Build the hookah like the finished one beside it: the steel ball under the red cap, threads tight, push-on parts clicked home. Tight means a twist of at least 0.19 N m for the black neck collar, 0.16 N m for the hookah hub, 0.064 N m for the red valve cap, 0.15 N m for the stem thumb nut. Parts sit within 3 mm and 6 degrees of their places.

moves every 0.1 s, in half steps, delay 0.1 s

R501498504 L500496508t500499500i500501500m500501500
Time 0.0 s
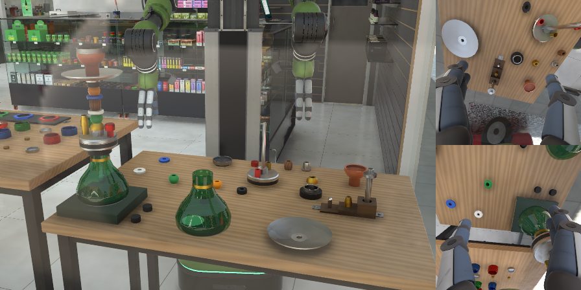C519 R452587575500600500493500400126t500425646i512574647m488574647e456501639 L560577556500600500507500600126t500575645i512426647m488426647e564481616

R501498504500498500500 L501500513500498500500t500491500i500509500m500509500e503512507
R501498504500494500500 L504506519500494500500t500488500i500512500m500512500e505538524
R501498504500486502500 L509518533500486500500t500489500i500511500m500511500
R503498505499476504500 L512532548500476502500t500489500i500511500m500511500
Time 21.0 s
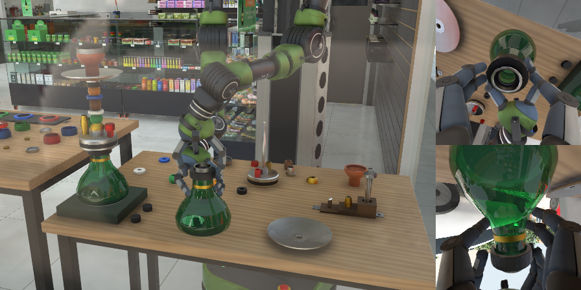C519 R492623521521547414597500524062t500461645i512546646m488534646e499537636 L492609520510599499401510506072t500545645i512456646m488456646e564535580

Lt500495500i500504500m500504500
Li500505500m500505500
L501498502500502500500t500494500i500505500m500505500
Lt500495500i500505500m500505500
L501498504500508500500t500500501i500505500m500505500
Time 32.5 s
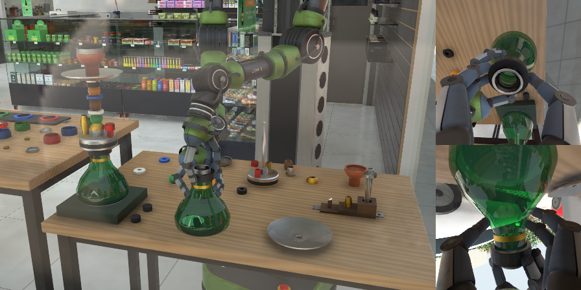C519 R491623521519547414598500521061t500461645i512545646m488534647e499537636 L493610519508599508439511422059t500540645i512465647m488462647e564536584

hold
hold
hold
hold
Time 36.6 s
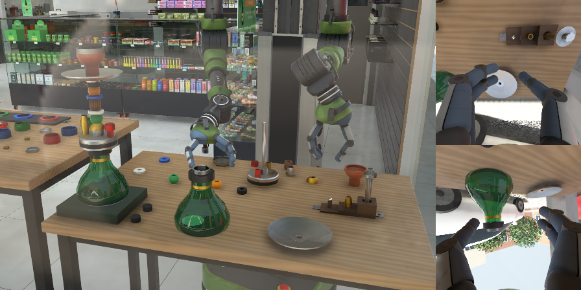C519 R498615552520547414597500523101t500440645i512558646m488558646e499542677 L583603533497600500597503474034t500526646i512475646m488475646e595542619

L594504517501442496500
L587504515501448496500
L581504515501450496500
L574504513501456496500
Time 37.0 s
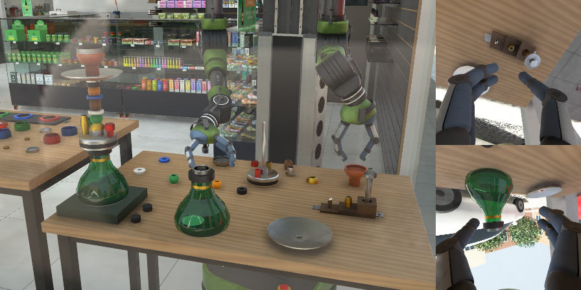C519 R498615552520547414597500523101t500440645i512558646m488558646e499542677 L596603535498600500600502502034t500526646i512475646m488475646e593542620

L565502510501462497500
L547500508501472497500
L532500506499482498500
L516500503499490498500
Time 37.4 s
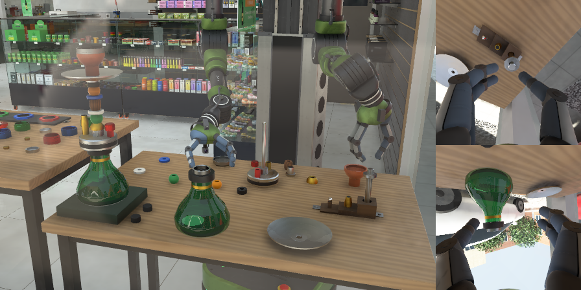C519 R498615552520547414597500523101t500440645i512558646m488558646e499542677 L605604536500600500598500521034t500526646i512475646m488475646e591542619

L509500503
L503500501500498500500
L503498501500498500500
L501498502
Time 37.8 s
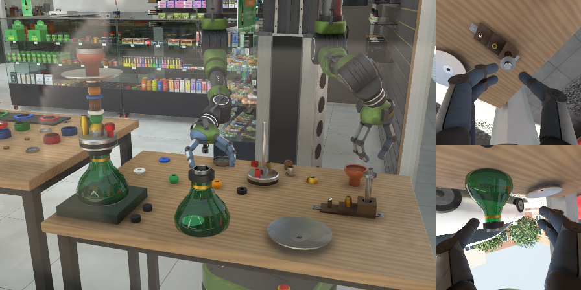C519 R498615552520547414597500523101t500440645i512558646m488558646e499542677 L606604536500600500597500523034t500526646i512475646m488475646e591542618

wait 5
L499500503
hold
hold
hold
L501506502
L501514502
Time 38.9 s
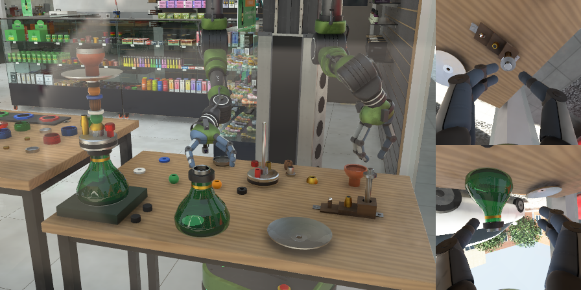C519 R498615552520547414597500523101t500440645i512558646m488558646e499542677 L606604537500600500597500524034t500526646i512475646m488475646e591542618

L501528504
L501538504
L501540504
L501534502
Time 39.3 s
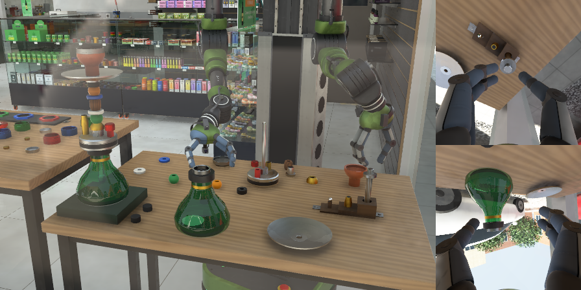C519 R498615552520547414597500523101t500440645i512558646m488558646e499542677 L606609537500600500597500524034t500526646i512475646m488475646e591542618

L501522502
L501514502
hold
hold
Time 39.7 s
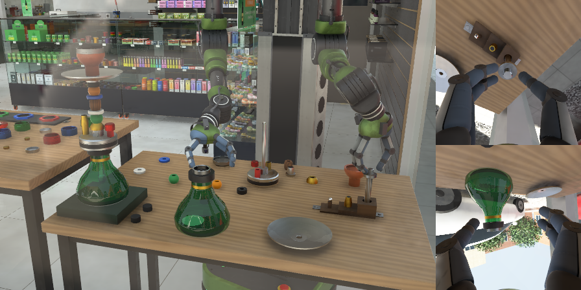C519 R498615552520547414597500523101t500440645i512558646m488558646e499542677 L606613537500600500597500523034t500526646i512475646m488475646e591542617

hold
Lt500496500i500504500m500504500
Lt500495500m500505500
Lt500495500i500505500
Lt500495500i500505500m500505500
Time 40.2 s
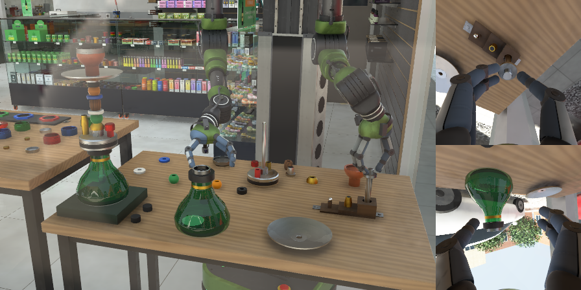C519 R498615552520547414597500523101t500440645i512558646m488558646e499542677 L606613537500600500597500524026t500522646i512479646m488479646e591542617

Lt500495500i500505500m500505500
Lt500495500i500505500
Lt500495500i500505500m500505500
Lt500495500i500505500m500505500
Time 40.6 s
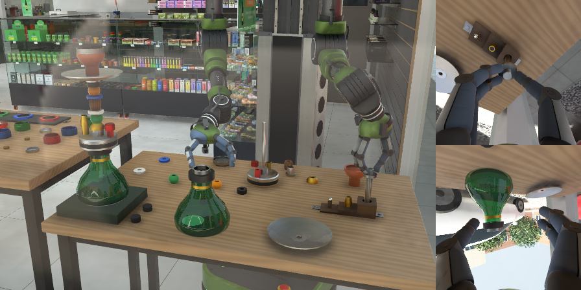C519 R498615552520547414597500523101t500440645i512558646m488558646e499542677 L606613537500600500597500524014t500516646i512485646m488485646e591542618

Lt500495500i500505500m500505500
Lt500495500i500505500m500505500
Lt500499500i500505500m500505500
Lt500497499i500502499m500502499
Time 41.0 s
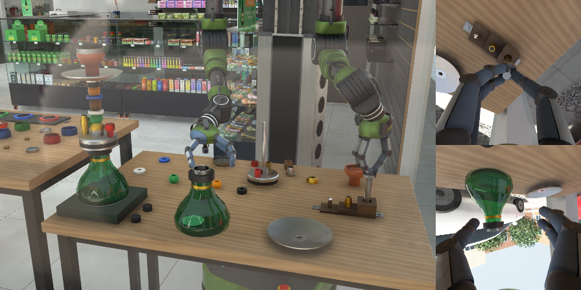C519 R498615552520547414597500523101t500440645i512558646m488558646e499542677 L606613537500600500597500524007t500513646i512489647m488488647e591542618

Lt500491496i500505497m500506497
Lt500484492i500509495m500510495
Lt500484492i500511495m500512495
hold
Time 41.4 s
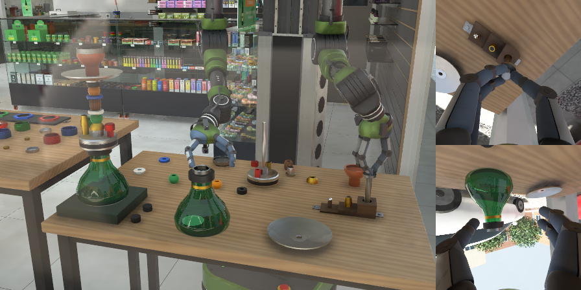C519 R498615552520547414597500523101t500440645i512558646m488558646e499542677 L606613537500600500597500524004t500510644i512490645m488488646e591542618

Lm500513495
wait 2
L501494502
L501486502
L501470502
L501454502
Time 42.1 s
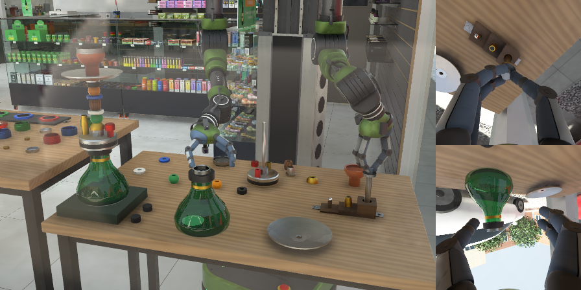C519 R498615552520547414597500523101t500440645i512558646m488558646e499542677 L606611537500600500597500524003t500510644i512490645m488489646e591542618

L494440496499496503500
L487434487497490505500
L473442469495480510500
L456456449492470515500
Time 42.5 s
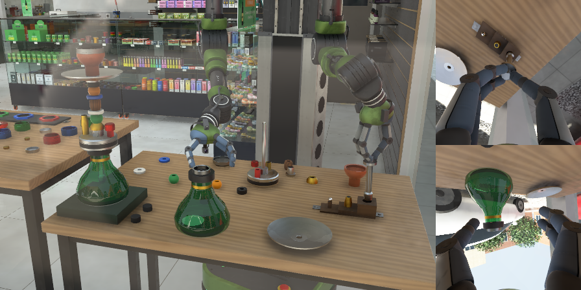C519 R498615552520547414597500523101t500440645i512558646m488558646e499542677 L604601534496600498595504531003t500510644i512490645m488488647e591542617

L439478430488458521500
L425492415483448525500
L417502408479442526500i500509497m500514494
L414504406477440527500
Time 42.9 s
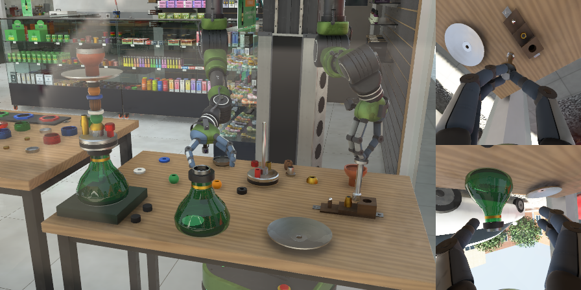C519 R498615552520547414597500523101t500440645i512558646m488558646e499542677 L592599521487598487583518553003t500510644i512490645m488488647e591543605

L410506412477438525500
L409506423480436521500
L404508439485432520500
L401510455491428518500t500487495
